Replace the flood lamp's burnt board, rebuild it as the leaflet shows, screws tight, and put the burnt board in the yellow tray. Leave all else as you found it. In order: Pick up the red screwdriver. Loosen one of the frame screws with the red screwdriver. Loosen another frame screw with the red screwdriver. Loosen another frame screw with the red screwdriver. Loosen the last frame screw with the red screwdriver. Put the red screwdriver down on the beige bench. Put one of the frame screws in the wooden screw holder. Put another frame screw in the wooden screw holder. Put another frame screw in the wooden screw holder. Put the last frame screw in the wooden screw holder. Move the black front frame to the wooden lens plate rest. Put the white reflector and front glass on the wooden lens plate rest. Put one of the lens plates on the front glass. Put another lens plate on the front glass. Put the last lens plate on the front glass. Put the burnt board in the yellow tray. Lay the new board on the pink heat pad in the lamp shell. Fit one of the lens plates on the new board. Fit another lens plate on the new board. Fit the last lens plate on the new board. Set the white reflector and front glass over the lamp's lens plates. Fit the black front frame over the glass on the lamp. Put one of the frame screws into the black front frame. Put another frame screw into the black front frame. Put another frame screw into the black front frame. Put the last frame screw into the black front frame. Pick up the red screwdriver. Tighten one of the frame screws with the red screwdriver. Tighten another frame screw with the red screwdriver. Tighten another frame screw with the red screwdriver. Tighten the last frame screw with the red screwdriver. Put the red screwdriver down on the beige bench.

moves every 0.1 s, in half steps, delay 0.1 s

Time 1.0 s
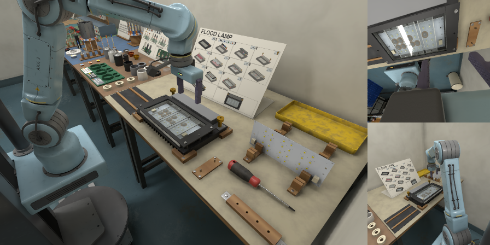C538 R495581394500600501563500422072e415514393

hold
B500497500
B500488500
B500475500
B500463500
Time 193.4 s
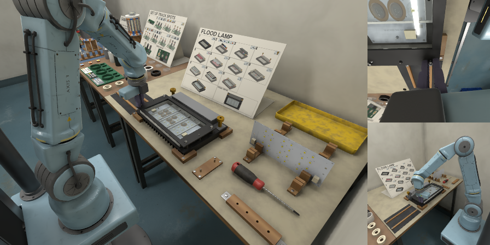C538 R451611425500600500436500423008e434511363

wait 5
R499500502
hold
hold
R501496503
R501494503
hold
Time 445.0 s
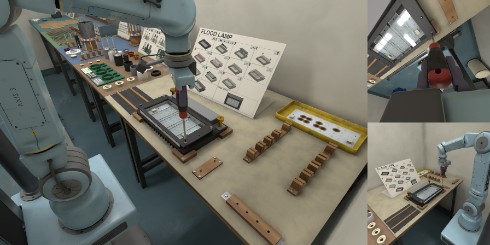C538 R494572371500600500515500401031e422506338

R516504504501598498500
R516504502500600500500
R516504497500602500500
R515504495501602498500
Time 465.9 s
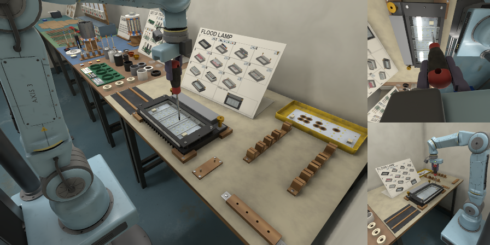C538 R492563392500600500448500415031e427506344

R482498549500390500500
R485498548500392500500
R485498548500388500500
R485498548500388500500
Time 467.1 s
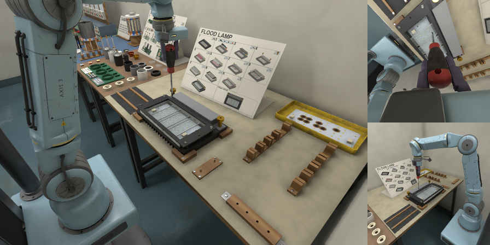C538 R481563424500600500590500543031e437510356

R485506548502390501500
R483508545502392501500
R485510541500404500500
R488512534500420500500
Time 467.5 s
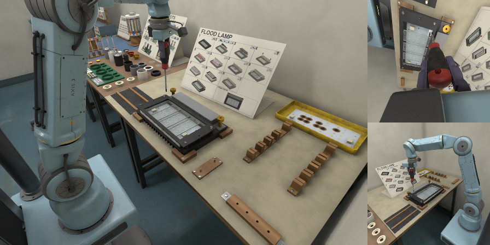C538 R477565434500600500529500596031e442512361

R494512523500444500500
R497512514500468500500
R497506508502486501500
hold
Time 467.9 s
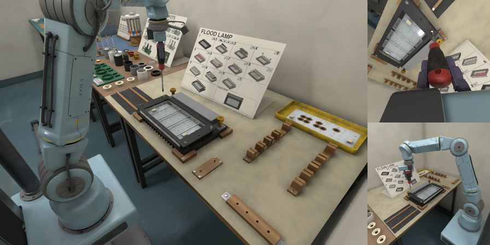C538 R475567439500600500485500599031e445514364

R501500498
hold
hold
R503506499
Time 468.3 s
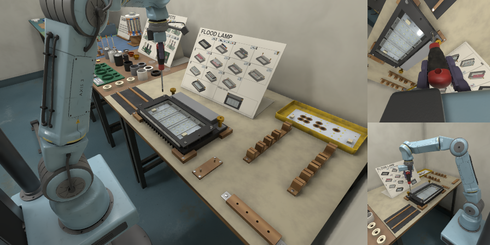C538 R475568440500600501483500599031e445514364

R505514498
R505516498
R504514500
R502512501
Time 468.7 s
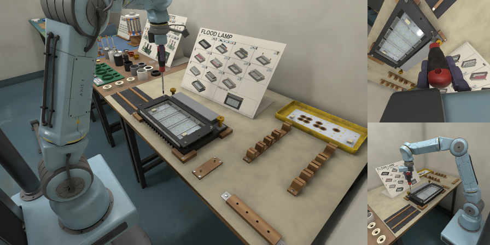C538 R476570439500600501483499599031e446514364

R500510500
R498506499499498502500
hold
R499508502
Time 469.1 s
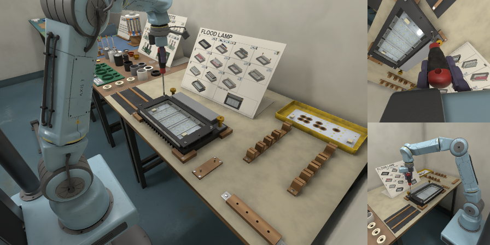C538 R476571439501600501483499599031e446514364

hold
R497506501499508502500
R494506498499542502500
R489506496499580502500
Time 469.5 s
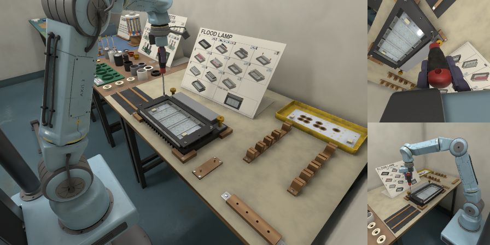C538 R476571439500600500485500599031e446514364

R486506497500596500500
R485506499500598500500
R485506501500598500500
R485506505500598500500
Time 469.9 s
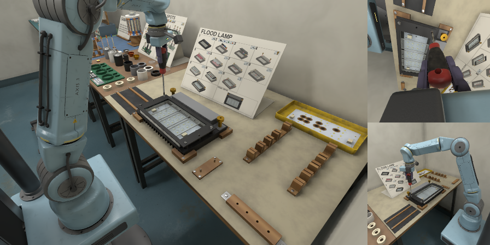C538 R474571438500600500549500587031e442513364

R486504508500598500500
R488504510500598500500
R490504511500596500500
R491504514500596500500
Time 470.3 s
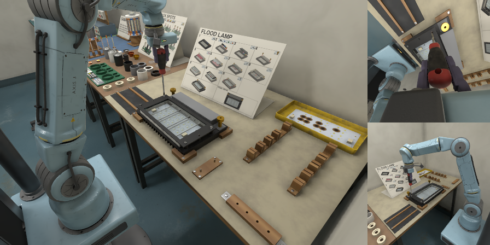C538 R471571439500600500595500531031e439512365

R494504515502598501500
R496504516502598501500
R500504517501600498500
R502504518501602498500
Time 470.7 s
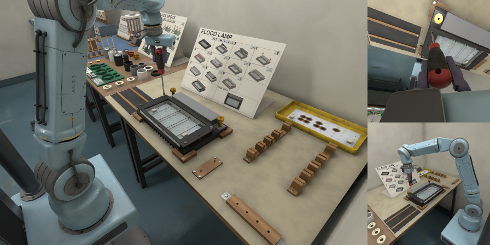C538 R469572442500600500591500459031e438513368

R505504515503602499500
R508504514503602499500
R512504513500602500500
R515504512500604500500
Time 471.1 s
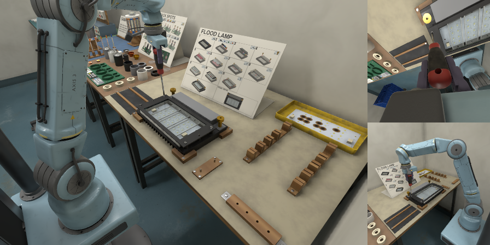C538 R470572445500600500536500407031e437514372

R516504508501608498500
R516504504501604498500
R516504502501604498500
R515504499501606498500
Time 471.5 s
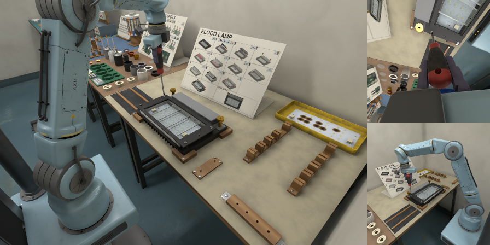C538 R473572447499600500459499409031e436515375

R517502495501608498500
R514502492501606498500
R512502490501606498500
R509502486501606498500
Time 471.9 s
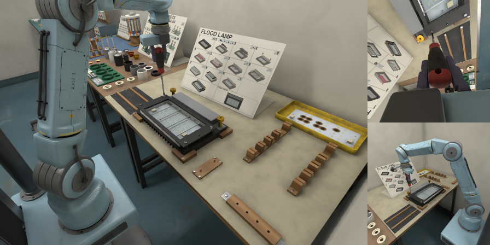C538 R476572446499600500406499467031e435516377

R507502486500606500500
R503500492498558499500
R499494504498474499500
R496488511500418500500
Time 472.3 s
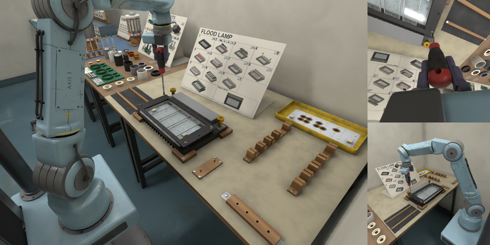C538 R478572444499600500405499532031e432515377

R493492512500400500500
R489498513500394500500
R486500510500394500500
R487498506500394500500
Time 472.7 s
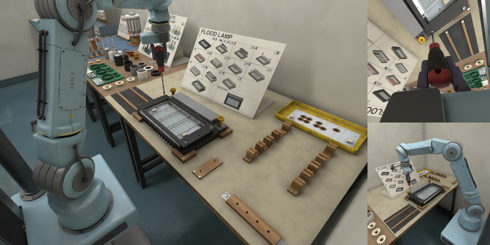C538 R476570446500600500407500463031e434516377

R486500503497396501500
R485500501497394501500
R484500496500394500500
R486498493500396500500
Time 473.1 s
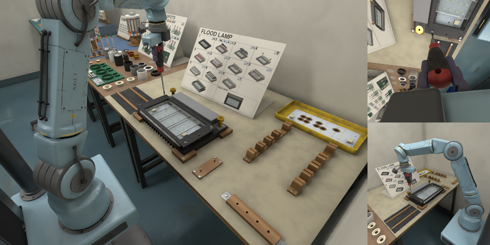C538 R473570447500600500463500407031e436515375

R488498491500394500500
R489500490499396502500
R491500488500400500500
R494500487500400500500
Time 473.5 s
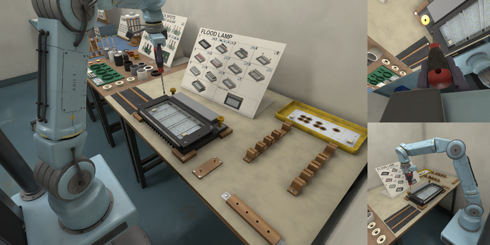C538 R470570445499600500541500409031e437514372

R497500486500400500500
R501500485500400500500
R504498484500404500500
R506498485500404500500
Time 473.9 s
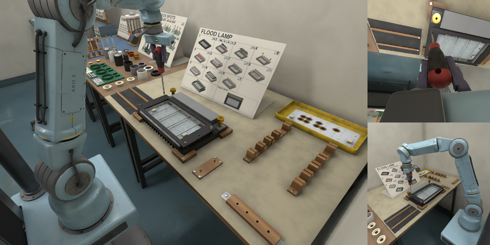C538 R470570442500600500593500462031e438513368

R507500488500404500500
R508500490500404500500
R512500491500402500500
R514500492500404500500
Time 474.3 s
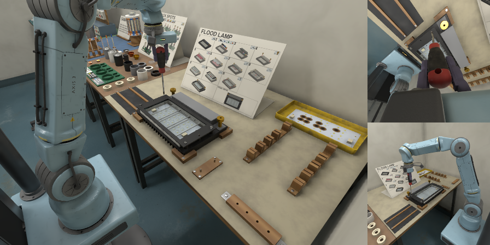C538 R471570439500600500594500535031e439512365

R514504497500402500500
R515508499502400501500
R511510500502430501500
R498508499500508500500
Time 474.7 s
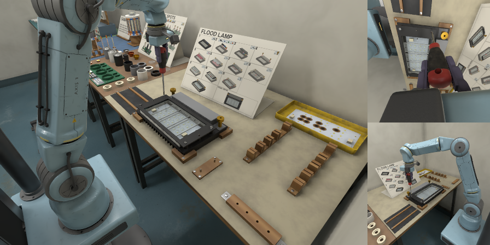C538 R474571439500600500545500589031e442513364

R489504500500572500500
R486504503500594500500
R485504505500598500500
R486504508500598500500
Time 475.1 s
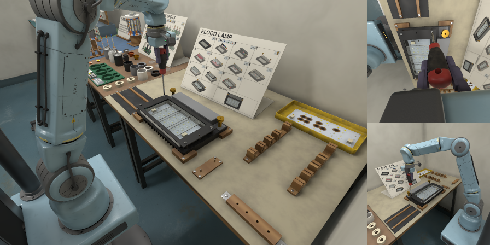C538 R473572438500600500572500569031e441512365

R490504511500600500500
R491504514500598500500
R493504514500598500500
R494504515503600499500
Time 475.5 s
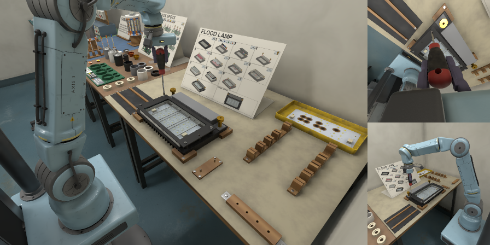C538 R470572440500600499600500503031e438513367

R498504516501600498500
R502504518500604500500
R505504515502604501500
R508504514503604499500
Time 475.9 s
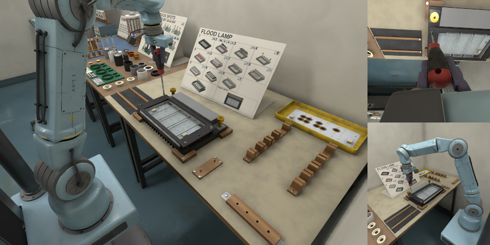C538 R469572443500600499575500434031e437513370

R510504514501604498500
R512504513500606500500
R514504509503608499500
R515504506501610498500
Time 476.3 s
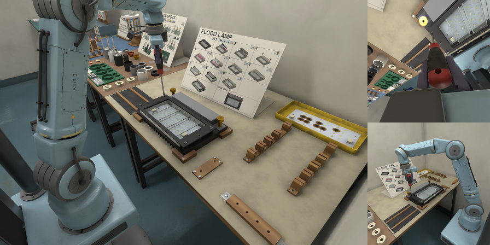C538 R471572446499600499507500400031e436515374

R518504504501610498500
R517502500501608498500
R517502495501608498500e499502504
R515502493501606498500
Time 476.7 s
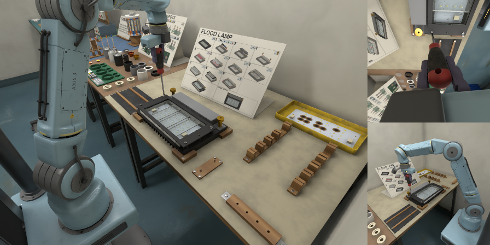C538 R474572447499600500432499426031e435516376

R514502490501610498500
R510502489501608498500
R507502486501608498500
R505502487501596498500
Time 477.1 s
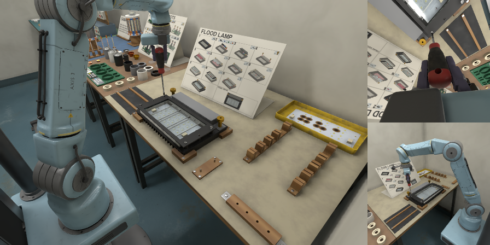C538 R477572445499600500400499498031e434516377

R503502492500558500500
R501502498498520499500
R500502500
hold
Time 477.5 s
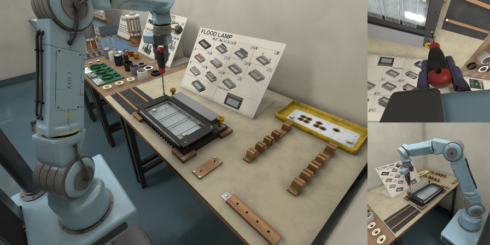C538 R478572443499600500410499543031e432515377

R500502500500490500500
R498496506500452500500
R496490511500416500500
R493490512500400500500
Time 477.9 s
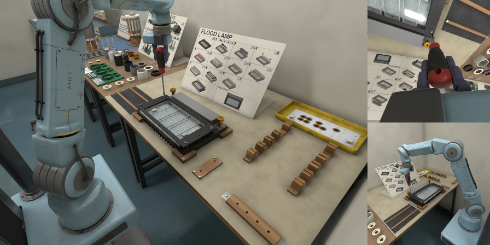C538 R478572444500600500404500528031e433515377

R491496514500396500500
R490498511498396499500
R486500508498396499500
R485500505499394502500
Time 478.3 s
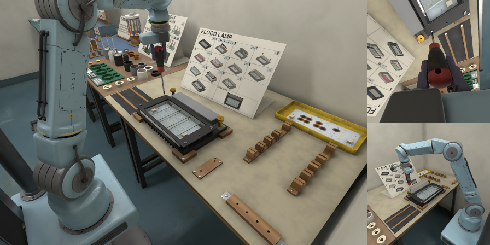C538 R476570446500600500412500452031e435516376

R485500501499394502500
R485500499499394502500
R485498494500396500500
R488500493500396500500
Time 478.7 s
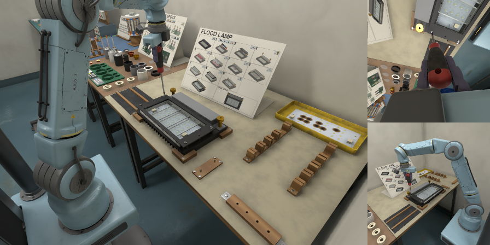C538 R472570447499600500475500403031e436515374

R489500490500396500500
R491500488498398499500
R492498486500398500500
R495498485500398500500
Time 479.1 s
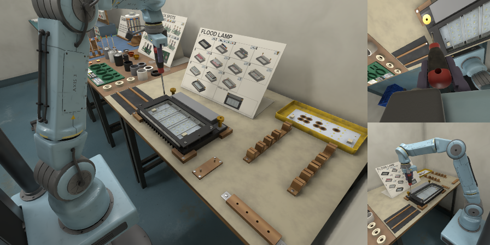C538 R470570445500600500550500413031e437514371

R499500485500400500500
R501500485500402500500
R505500487500404500500
R507498488500402500500
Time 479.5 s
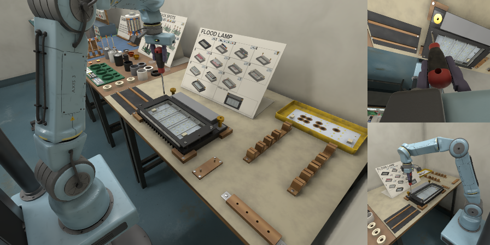C538 R470570442500600500596500472031e438513367

R509498488500404500500
R510500491500404500500
R512500491500404500500
R513502494500402500500
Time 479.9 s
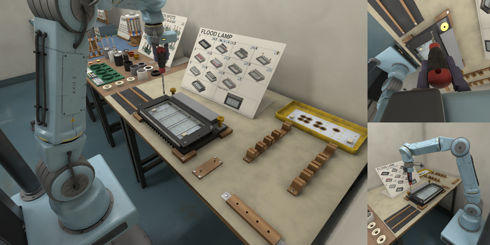C538 R471570439500600500590500545031e440513365

R516508497500400500500
R515512501500410500500
R504508500500476500500
R492504499500552500500
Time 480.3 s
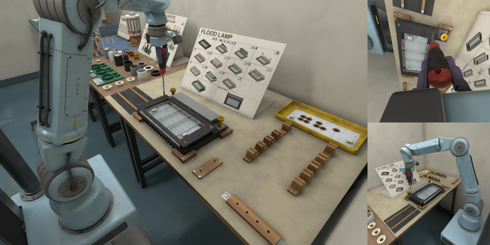C538 R474572439500600500537500593031e443513364

R487504501500590500500
R485504505500598500500
R486504508500598500500
R488504510500598500500
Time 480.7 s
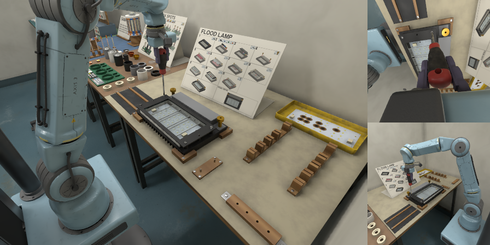C538 R472572439500600500579500561031e440513365

R490504511500600500500
R491504514500600500500
R494504515500598500500
R496504516502598501500
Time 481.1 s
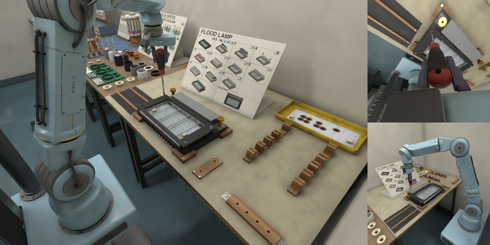C538 R470572441500600500600500491031e438513367

R501504515503602499500
R503504516501604498500
R506504517500604500500
R510504514502604501500
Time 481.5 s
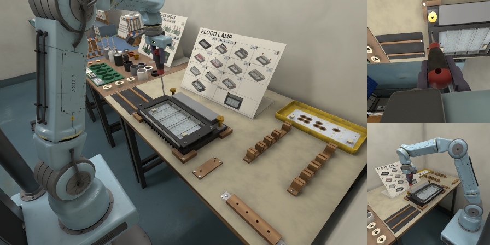C538 R469572444500600500567500425031e437514370

R512504513503604499500
R513504511501604498500
R514504507501606498500
R516502504501608498500
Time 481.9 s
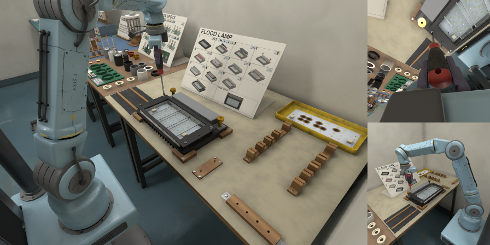C538 R472572446499600499495499400031e436515374

R517502500501608498500
R518504498501610498500
R517502495501608498500
R514502492501608498500
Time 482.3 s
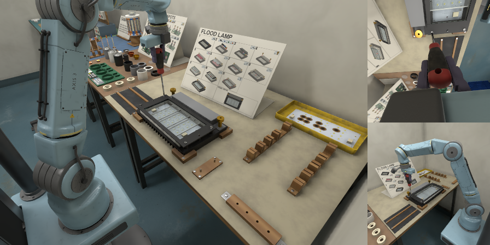C538 R475572447499600500424500435031e435516376

R512502490501608498500
R509502486501606498500
R507502486500606500500
R503502491501574498500
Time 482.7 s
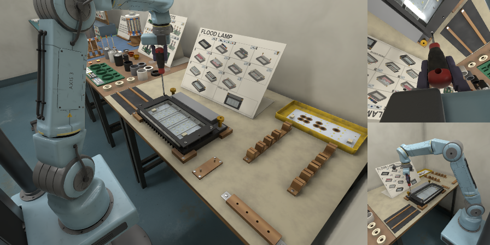C538 R478572445499600500401499511031e433516377

R501502496498530499500
hold
hold
R498496506501456498500
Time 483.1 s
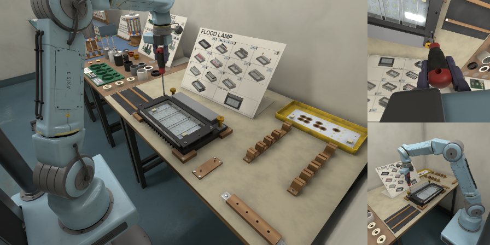C538 R478572443499600500410499543031e432515377

R496490511500414500500
R493490512500398500500
R491496514500394500500
R489498513500392500500
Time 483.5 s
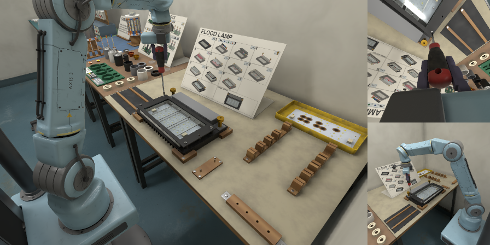C538 R477571445500600500400500493031e433516377

R488498509498396499500
R485500505498396499500
R483500500499396502500
R485500499499396502500
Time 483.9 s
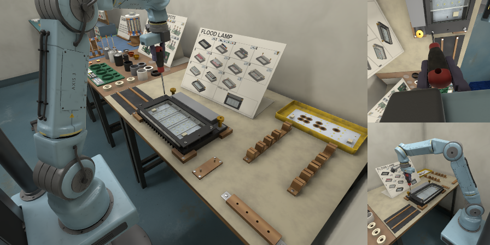C538 R474570447500600500437500422031e435516376

R487498495500394500500
R486500493500394500500
R487500489500396500500
R491500490498400499500
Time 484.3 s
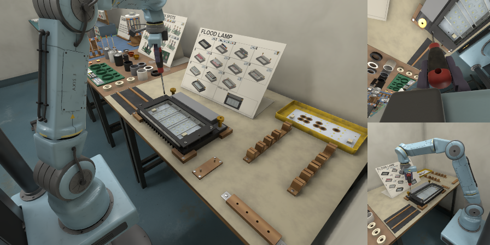C538 R471570446500600500512501401031e436514373

R494498487498398499500
R495500485499398502500
R497500484500398500500
R501500485500402500500
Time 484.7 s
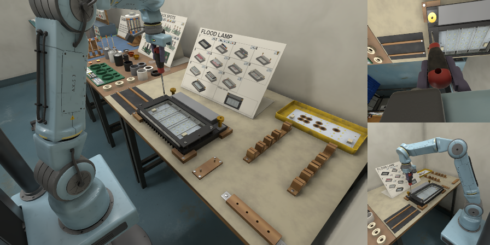C538 R470571443500600500578500438031e437513369

R503498486500402500500
R507498488500404500500
R509498488500402500500
R512500490500402500500
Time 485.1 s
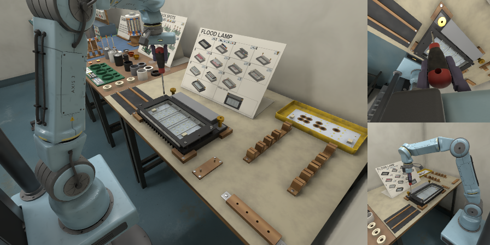C538 R470570440500600500600500507031e438513366

R514500492500404500500
R513502494500404500500
R514506497500400500500
R513512499502406501500
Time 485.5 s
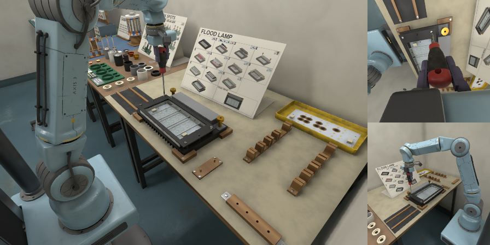C538 R473571439500600500568500573031e440513365

R504510500502468501500
R493504502500548500500
R486502503500588500500
R485504505500598500500
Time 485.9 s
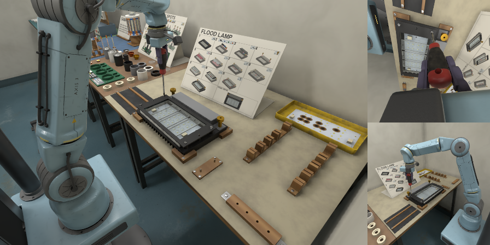C538 R474572438500600500551500586031e442513364

R487504506500598500500
R488504510500598500500
R490504511500600500500
R493504514500600500500
